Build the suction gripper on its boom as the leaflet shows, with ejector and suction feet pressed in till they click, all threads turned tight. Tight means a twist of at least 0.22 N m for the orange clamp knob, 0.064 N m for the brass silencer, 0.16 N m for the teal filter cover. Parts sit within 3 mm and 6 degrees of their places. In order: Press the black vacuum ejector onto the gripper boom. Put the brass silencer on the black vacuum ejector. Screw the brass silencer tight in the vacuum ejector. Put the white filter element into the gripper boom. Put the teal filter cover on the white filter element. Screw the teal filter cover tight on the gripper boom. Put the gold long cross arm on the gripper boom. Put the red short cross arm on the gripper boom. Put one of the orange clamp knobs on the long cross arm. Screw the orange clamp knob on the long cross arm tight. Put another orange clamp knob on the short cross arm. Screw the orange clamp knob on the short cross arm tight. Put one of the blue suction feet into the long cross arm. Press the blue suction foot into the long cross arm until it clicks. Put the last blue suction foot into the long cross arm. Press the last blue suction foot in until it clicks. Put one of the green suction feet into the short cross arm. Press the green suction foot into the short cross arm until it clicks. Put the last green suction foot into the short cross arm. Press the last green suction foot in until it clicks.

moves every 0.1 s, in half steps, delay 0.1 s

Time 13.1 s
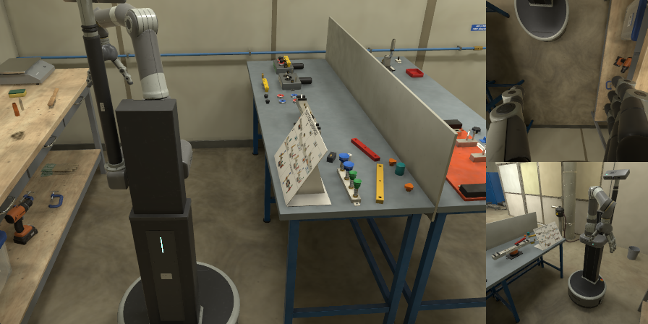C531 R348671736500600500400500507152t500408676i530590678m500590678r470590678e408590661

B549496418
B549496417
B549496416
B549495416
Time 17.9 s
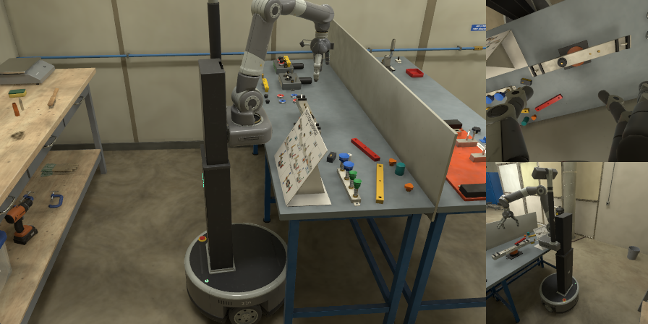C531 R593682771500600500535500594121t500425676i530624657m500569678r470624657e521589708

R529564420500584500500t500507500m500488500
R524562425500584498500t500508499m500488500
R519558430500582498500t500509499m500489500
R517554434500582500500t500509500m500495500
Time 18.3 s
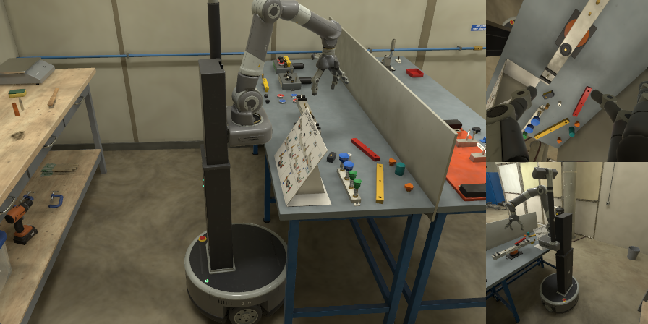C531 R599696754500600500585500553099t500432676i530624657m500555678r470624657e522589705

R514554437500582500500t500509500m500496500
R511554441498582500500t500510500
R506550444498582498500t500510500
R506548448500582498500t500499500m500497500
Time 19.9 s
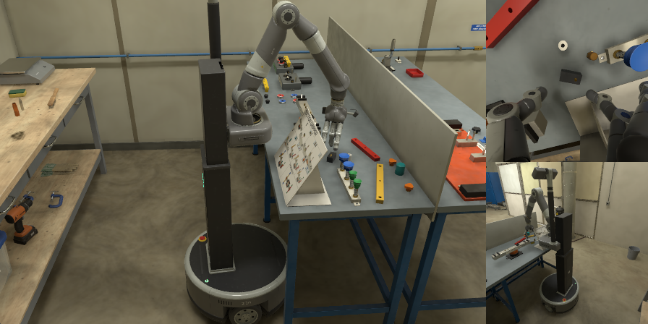C531 R604745707499600500458500409073t500451676i530624657m500547678r470624657e546598707

R501546494498506498500
R500522500
R500504502500500500500
R498500500
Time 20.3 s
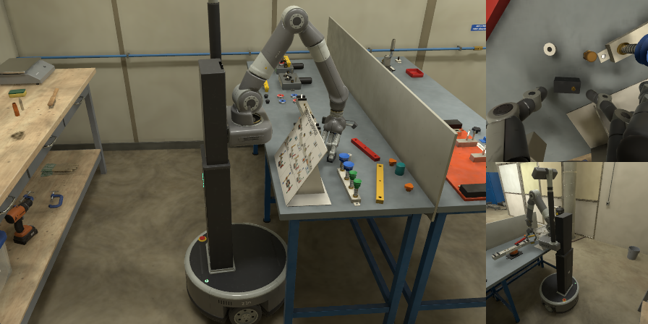C531 R605753706500600500452500412073t500451676i530624657m500547678r470624657e551601708

hold
R500506500
R500524500
R498540498
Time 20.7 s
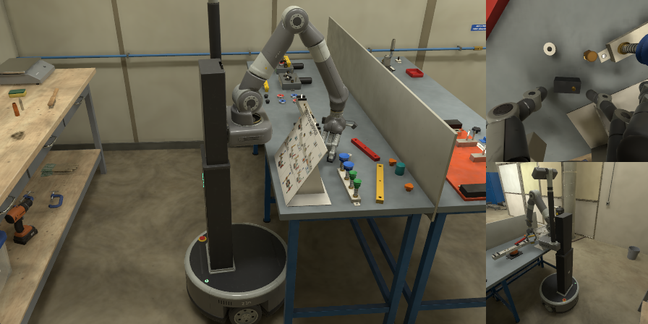C531 R604753706500600500452500412073t500451676i530624657m500547678r470624657e551601708

R500542500
R500534500t500506500m500494500
R498518500t500512500m500488500
Rt500504500m500497500
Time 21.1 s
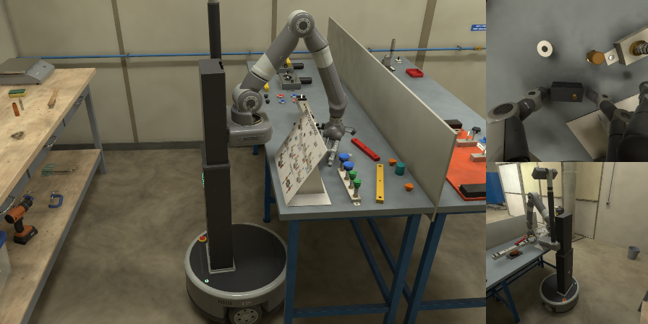C531 R604762705499600500452500412068t500453676i530624657m500544678r470624657e558606709

R500500500t500510498i500498502m500486497r500498502
Rt500520495i500496504m500470491r500496504
Rt500531491i500493506m500456483r500493506
Ri500492506m500458484r500492506
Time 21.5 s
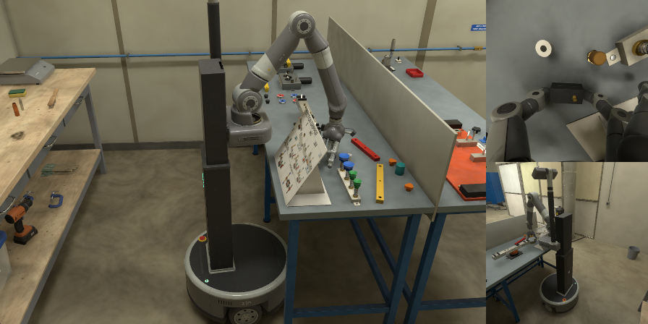C531 R604763705500600500452500412054t500459675i530622659m500537677r470622659e559606709

Ri500492506m500459485r500492506
Rt500526493i500492506m500462487r500492506
R500492500t500524494i500492505m500465489r500492505
R500474502t500523494i500492505m500466489r500492505
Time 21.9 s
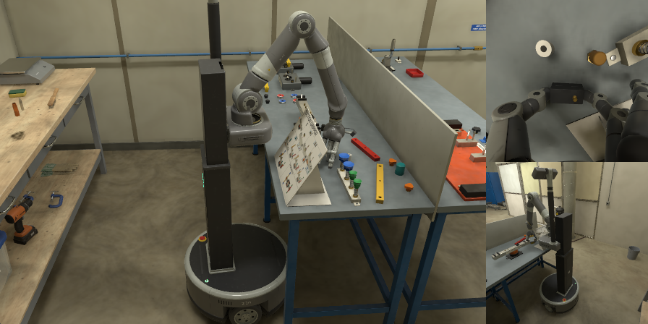C531 R604762705500600500452500412053t500460675i530612666m500537677r470612666e558606709

R502456513500496500500i500492505r500492505
R507446540500488500500t500522495i500492505m500467490r500492505
R512446567500480500500i500492504r500492504e462478517
R516444587498474500500i500491504r500491504e466484520
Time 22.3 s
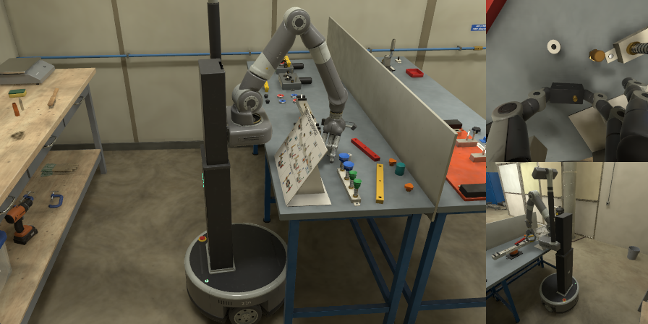C531 R605753711500600500458500409053t500460675i530602672m500537678r470602672e550600711

R517442593498472502500t500521495m500468490
R517440595500472502500i500496502r500496502
R514444596500472502500m500469491
R508446597500474500500t500520495
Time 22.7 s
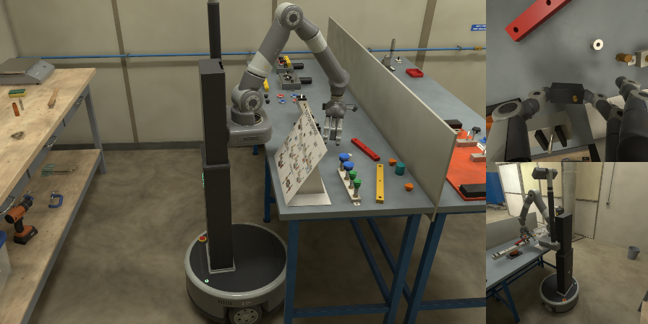C531 R609740732500600499478499402053t500461675i530595676m500537678r470595676e544598716

R500450600500476500500
R489454602500478500500
R480460604500482500500
R472466605500486500500
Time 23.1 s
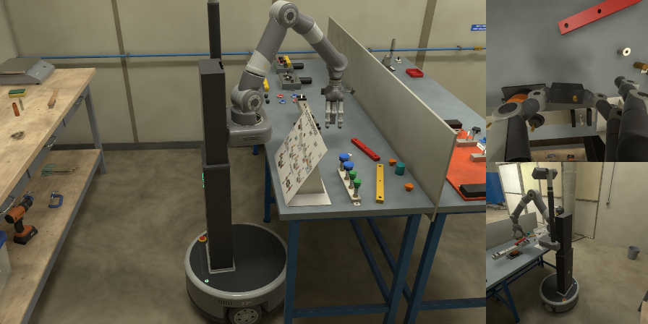C531 R609730751500600498494498400054t500461675i530594676m500537678r470594676e540597720

R464472603498490502500
R455476599498492502500
R449482598500494500500
R445484598500496500500
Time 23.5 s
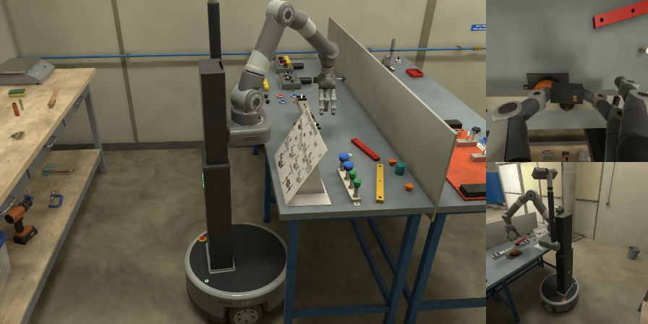C531 R601724774500600497503497400054t500461675i530594676m500537678r470594676e536598727

R445486596
R446490594500498500500
R452502584
R464524562502498500500
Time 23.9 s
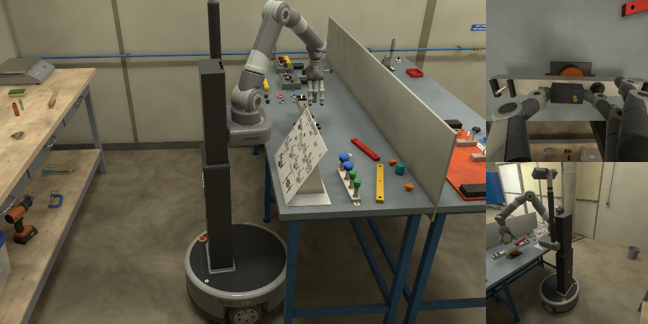C531 R589721796500600496505496400054t500461675i530594676m500537678r470594676e533600735

R478540539502498500500
R491544517
R497538504
R498520500
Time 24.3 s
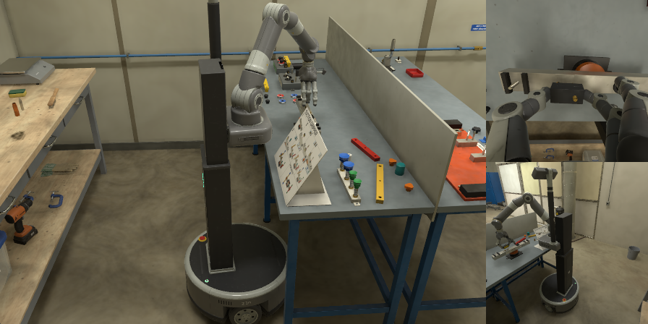C531 R583728805500600496506496400054t500461675i530594676m500537678r470594676e534604742

R500506500
hold
hold
hold
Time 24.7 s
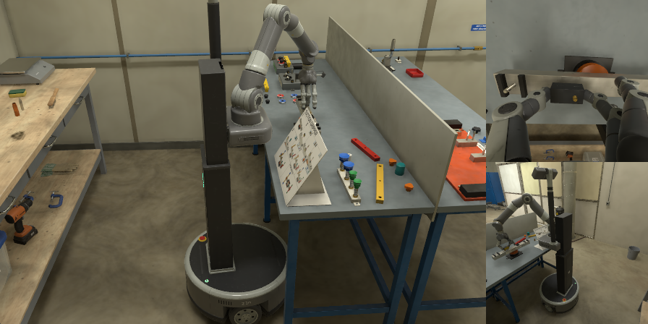C531 R583731806500600497506497400054t500461675i530594676m500537678r470594676e535605743

hold
R498502500502500498500
R498502500504500499500
R500502500
R500506498
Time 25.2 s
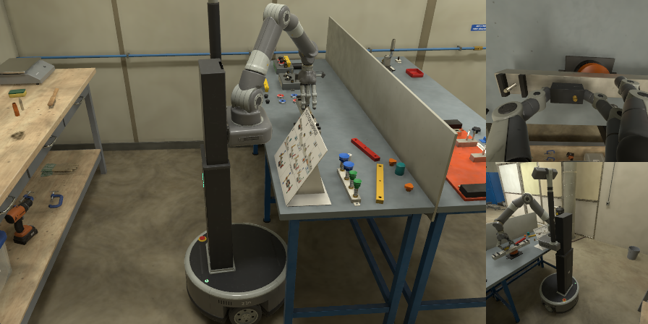C531 R583731806501600498506498400054t500461675i530594676m500537678r470594676e535604742

R500510500
R500508500
R500508500
R500508498
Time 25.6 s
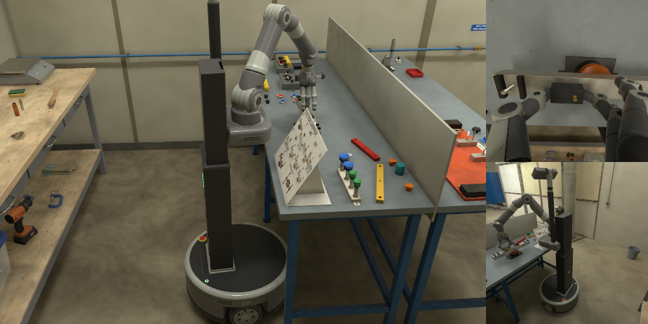C531 R583733806501600498506498400054t500461675i530594676m500537678r470594676e535605743

R500508500
R500508500
R500508498
R500506498
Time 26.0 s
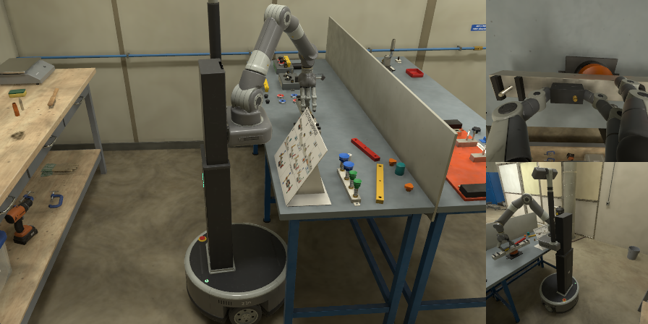C531 R583735806501600499506499400053t500461675i530594676m500537678r470594676e536605744

R500500500
hold
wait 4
R500506498
R500510498
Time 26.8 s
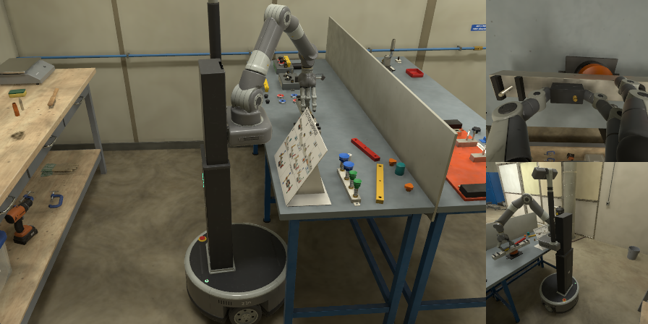C531 R583735806501600499506499400054t500461675i530594676m500537678r470594676e536605743

R500514498
R500518498500500500500
R500522498
R500526498
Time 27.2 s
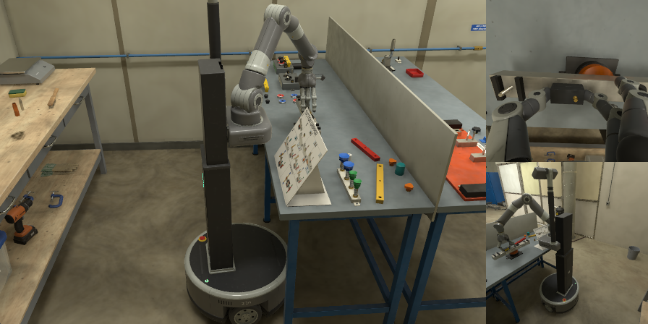C531 R583735806501600500506500400053t500461675i530594676m500538677r470594676e536605744

R500526498
hold
R502516498t500521495m500466490
R500508498
R500502498
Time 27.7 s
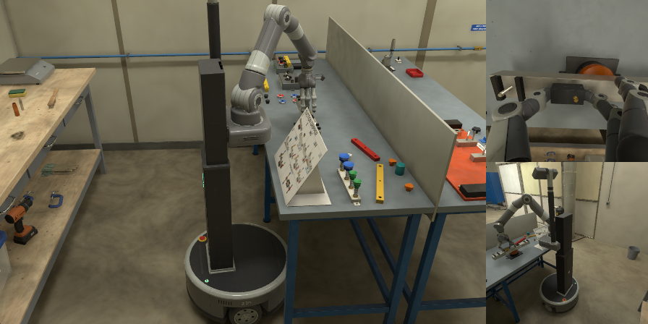C531 R583735806501600499506499400053t500461675i530594676m500538677r470594676e536606744

R500496498
R502494498
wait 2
R500498500
hold
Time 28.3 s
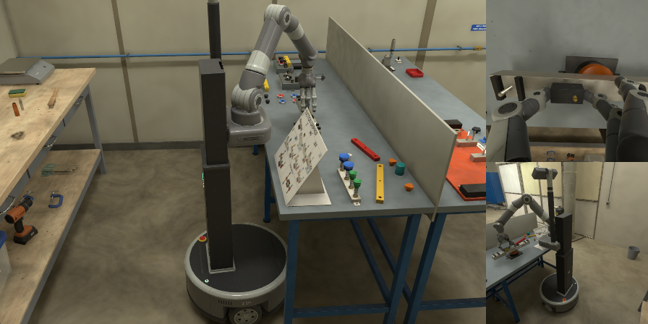C531 R583735806501600499506499400053t500461675i530594676m500538678r470594676e536605743

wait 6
Rt500516497m500476494
R502496498t500505499m500493499
Rt500499500m500501500
Rt500498500m500502500
Rt500497500m500503500
R500494498t500496500i500502499m500504500r500502499
R498474498t500493500i500515492m500506500r500515492
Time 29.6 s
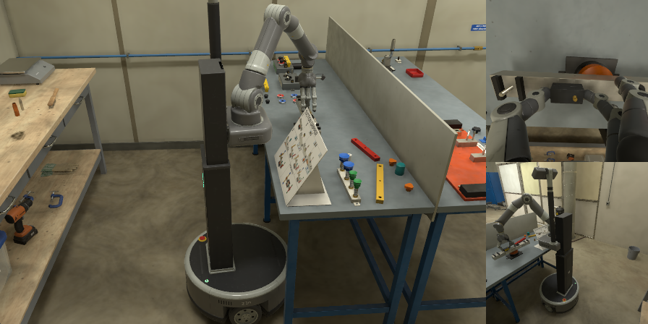C531 R583735806501600499506499400059t500458676i530594676m500540678r470594676e536605743

R499448496500498500500i500520489r500520489
R503432482500490500500t500496500i500517490m500503500r500517490
R512430459500482500500t500505500i500518487m500495500r500518487
R520452424500470500500t500512500m500488500
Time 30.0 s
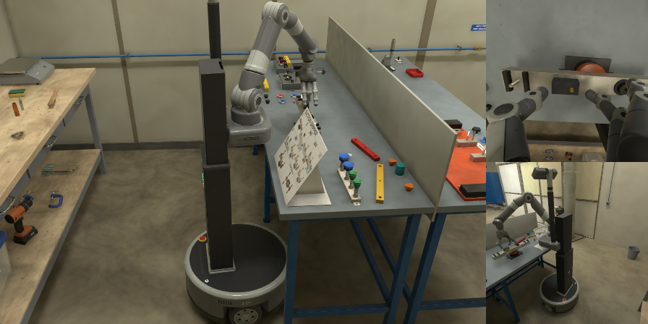C531 R583723803501600499512499401070t500452676i530614665m500546678r470614665e531599735

R526476397500456502500t500512500m500488500
R530490386498450502500t500512500m500488500
R532494382498450502500t500504500m500498500
R530496382500450502500t500508498i500498502m500488497r500498502
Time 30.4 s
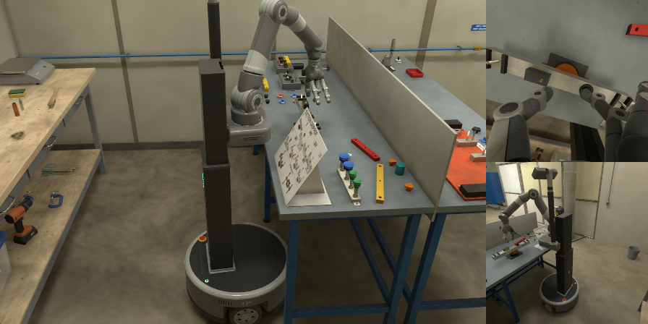C531 R590717780502600500544499410044t500465676i530624657m500532678r470624657e529593721

R532500382500450500500t500503500i500500499m500496500r500500499
R532508382498450500500t500504500m500496500
R530516384498450502500t500503501i500501499m500500501
R530524386498450502500t500509498i500501499m500486496r500501499
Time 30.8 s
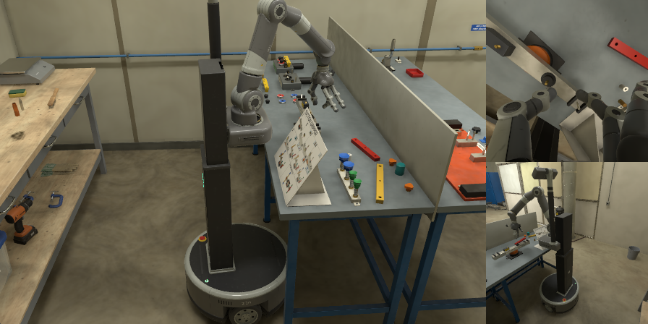C531 R597718754501600501575500433035t500469675i530621660m500527678r470621661e528591711

R532530386498450500500t500502500i500504496m500500501r500505496
R531538388498452500500t500506499i500502498m500492498r500504497
R529544389498452500500t500498501i500505496m500507502r500505496
R528550393498454500500i500503497m500505501r500503497
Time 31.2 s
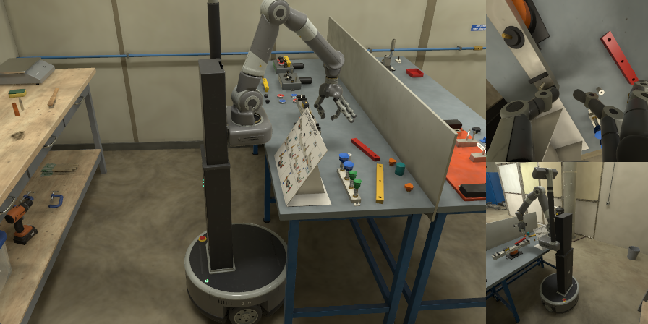C531 R603724732500600501592500462025t500474675i530620661m500522677r470622660e531591707

R528552395498456500500i500505496
R528554395498454500500i500502498r500502498
R527554397500454500500r500504497
R527554399500456500500
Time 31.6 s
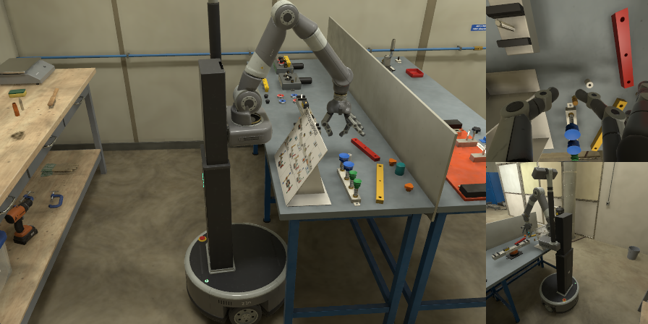C531 R609736709500600500600500497030t500472676i530624657m500526678r470622660e541595701

R524552407498462498500r500502498
R516548436498474498500
R508542469498486500500
R504524491498494500500
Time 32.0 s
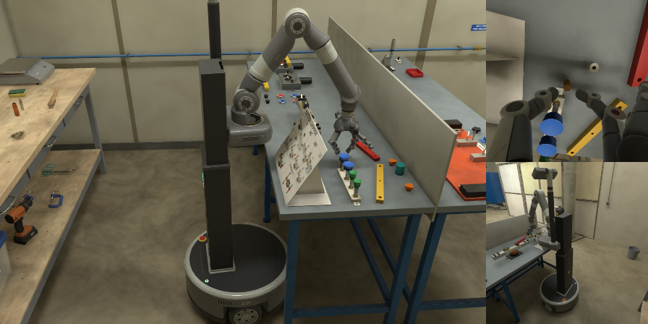C531 R614749689499600501597500526031t500472676i530624657m500526678r470625656e555602691

R500506498
hold
hold
R502524498
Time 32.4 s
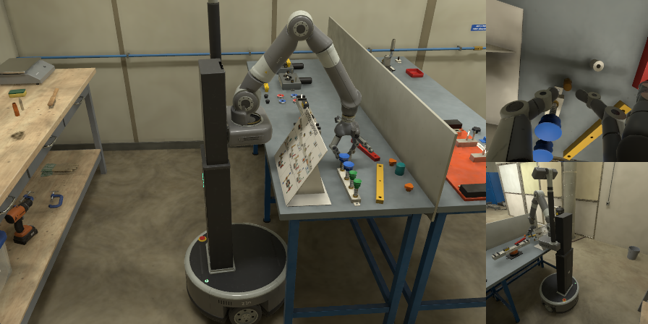C531 R614751688500600500596500527031t500472676i530624657m500526678r470625657e555603691

R502546498
R500550498
R500542500500500498500t500503500m500496500
R500524500t500504500m500490500
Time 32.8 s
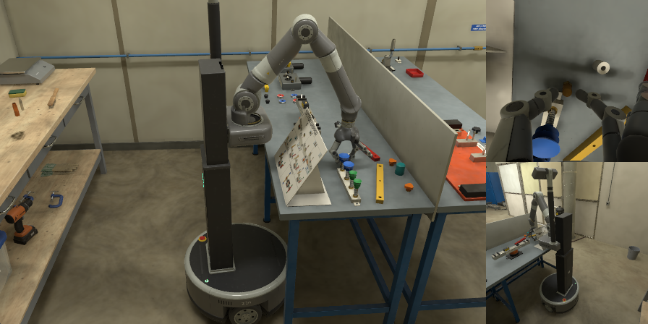C531 R614760688499600500596501527031t500472676i530624657m500526678r470625657e562608690

Rt500504500m500495500
Rt500504500m500495500
Rt500504500m500497500
Rt500504500
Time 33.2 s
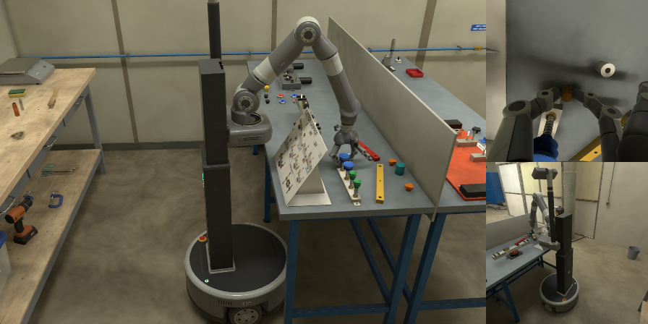C531 R615762688500600500596500527020t500476676i530624657m500520678r470625657e563608690

Rt500501500m500499500
Rt500503499i500498502m500493497r500498502
Rt500507497i500493506m500487494r500493506
R500496502t500510496m500482493r500493506
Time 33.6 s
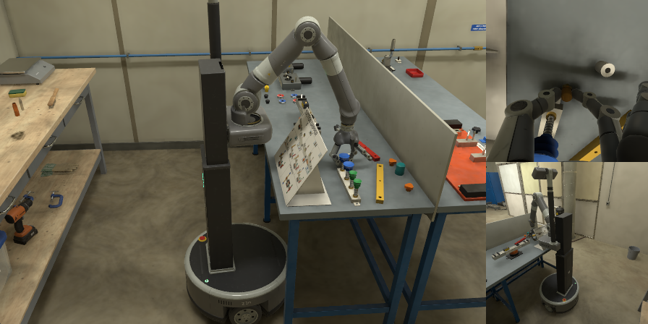C531 R615762688500600500596500527017t500478676i530624657m500518678r470625657e562608690

R499480508500496500500i500492506m500484494r500492506
R497464518500490500500t500510496i500492506r500492506
R489458547500472500500i500492506r500492506
R484458574500454500500i500492505r500492505
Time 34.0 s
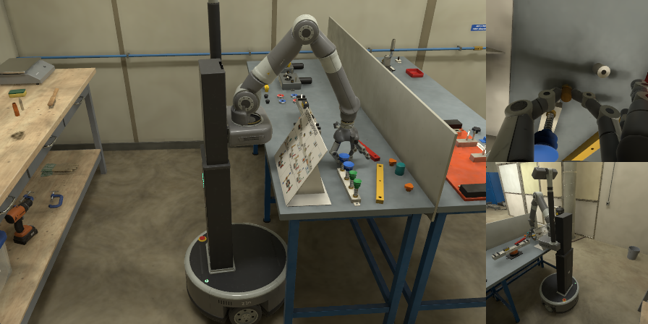C531 R614758690500600500595500531014t500479675i530615665m500516677r470615665e559606691

R483456592500444500500i500492505r500492505
R481452600500440500500i500492505r500492505
R481452602500438500500i500492505r500492505
R481452602500438500500i500493504r500492504
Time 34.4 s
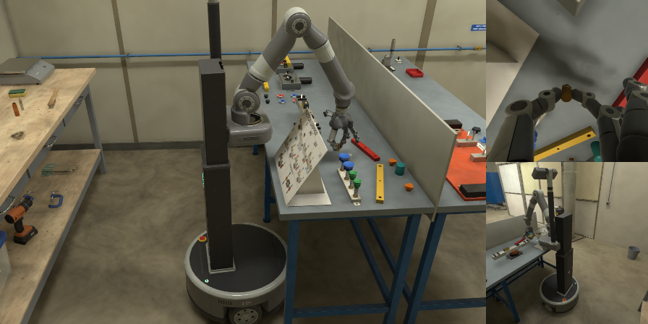C531 R610748709501600500575499566014t500479675i530605671m500516677r470606671e551600696

R481452602502440500500
R481450602502440500500
R481450602502438502500r500496501
R481452602502438502500
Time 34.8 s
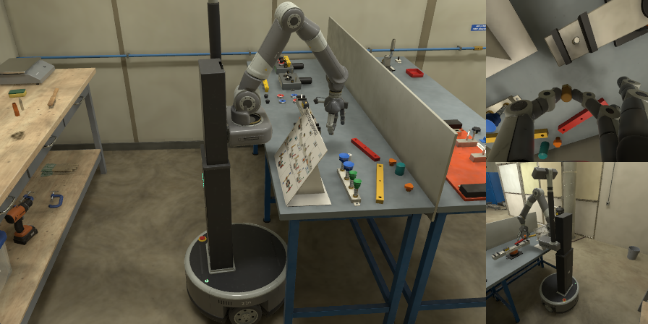C531 R606737731501600501536499593014t500479675i530599675m500516677r470598675e544596701

R481456602502438500500
R478458604502438500500
R474462605502436500500
R470468606502434500500
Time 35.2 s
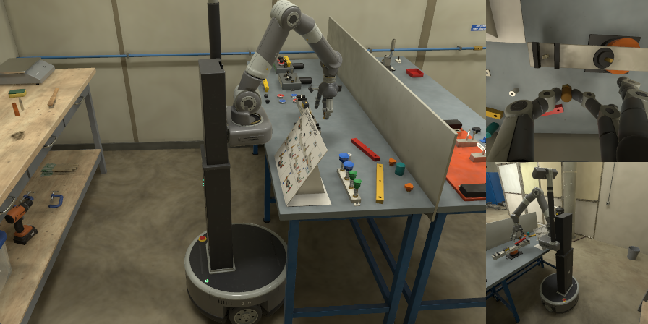C531 R601727754500600502488498599014t500479675i530599675m500516677r470594676e541595705

R466474606502434500500
R460482604502432502500
R458488606500430502500
R456494604500432500500
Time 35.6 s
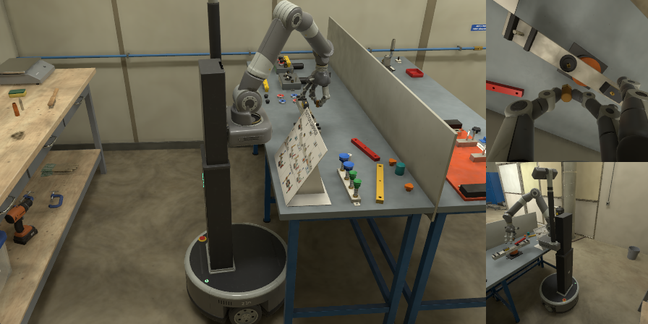C531 R592720781498600502435497576014t500479675i530599675m500516677r470594676e546599713

R458496596502438500500
R462498582502446500500
R476514552502464500500
R489528526502484500500
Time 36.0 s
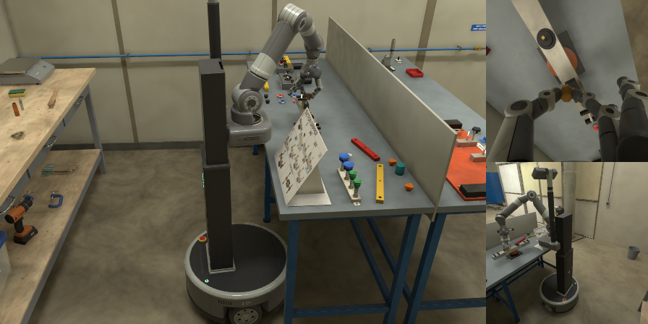C531 R584720801497600501408497539014t500479675i530599675m500516677r470594676e552604721

R497522507502496500500
hold
hold
hold
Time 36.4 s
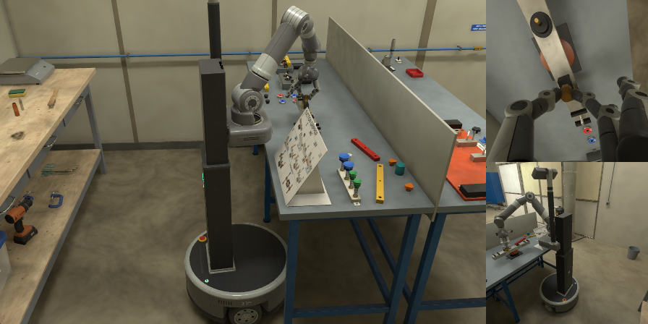C531 R583724802497600501407497536014t500479675i530599675m500516677r470594676e553605722

hold
R502502500
R500504500
R500506500
